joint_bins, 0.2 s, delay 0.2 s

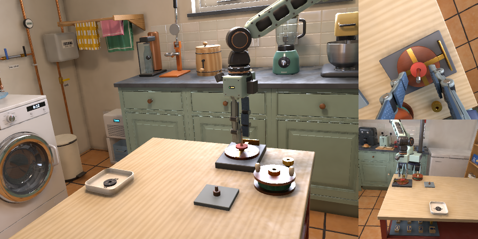R joints 17 47 45 87 -36 61 -146, 577 116 88, 0 0 -100, 4 -100 0, 48. Torso joints 326. Base. Camera 119 920 431, 63 -72 -30, -77 -63 -9

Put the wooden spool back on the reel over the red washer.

129 116 133 137 134 130 133 77 128 128 128 128
